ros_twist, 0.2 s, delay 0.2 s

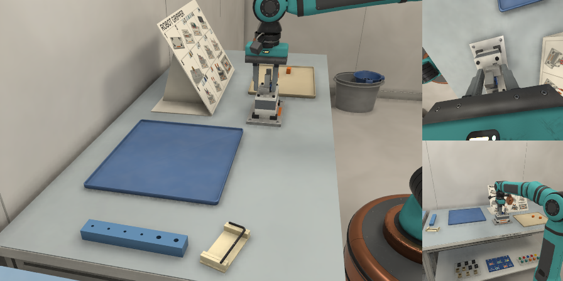R 580 200 96, 0 0 -100, 97 22 0, 39. Camera 254 1189 495, 39 -78 -48, -90 -44 -2

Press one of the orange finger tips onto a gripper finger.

twist: {linear: {x: -0.002, y: 0.000, z: 0.017}, angular: {x: 0.00, y: 0.00, z: 0.00}}
gripper: {position: 0.043}
